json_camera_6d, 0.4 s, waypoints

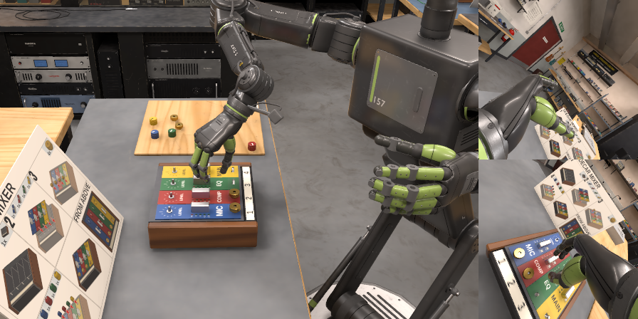R -58 29 1121, -9 82 56, -81 27 -52, 37, tips 15 21 124, 24 72 125, 6 73 125, -10 40 66, -21 39 60. L 195 -3 666, -95 -25 17, 26 -41 87, 96, tips 15 12 123, 21 -106 124, 4 -106 125, -13 -107 122, -28 -104 102. Base. Camera 782, 2 -83 -55
{"right": {"position": [-0.058, 0.029, 1.121], "rotation": [0.583, 0.502, -0.638, -0.807, 0.271, -0.524], "gripper": 0.037, "thumb": [0.015, 0.021, 0.124], "index": [0.024, 0.072, 0.125], "middle": [0.006, 0.073, 0.125], "ring": [-0.010, 0.040, 0.066], "little": [-0.021, 0.039, 0.060]}, "left": {"position": [0.195, -0.003, 0.666], "rotation": [0.143, -0.876, -0.460, 0.263, -0.415, 0.871], "gripper": 0.096, "thumb": [0.015, 0.012, 0.123], "index": [0.021, -0.106, 0.124], "middle": [0.004, -0.106, 0.125], "ring": [-0.013, -0.107, 0.122], "little": [-0.028, -0.104, 0.102]}, "base": [0.000, 0.000, 0.000]}

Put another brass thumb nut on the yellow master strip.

{"right": {"position": [-0.131, -0.040, 1.214], "rotation": [0.838, 0.469, -0.277, -0.483, 0.405, -0.776], "gripper": 0.037, "thumb": [0.015, 0.021, 0.124], "index": [0.024, 0.073, 0.125], "middle": [0.006, 0.073, 0.125], "ring": [-0.010, 0.040, 0.066], "little": [-0.021, 0.039, 0.059]}, "left": {"position": [0.194, -0.004, 0.667], "rotation": [0.142, -0.877, -0.460, 0.262, -0.415, 0.871], "gripper": 0.096, "thumb": [0.015, 0.012, 0.123], "index": [0.021, -0.106, 0.124], "middle": [0.004, -0.106, 0.125], "ring": [-0.013, -0.107, 0.122], "little": [-0.028, -0.104, 0.102]}, "base": [0.000, 0.000, 0.000]}
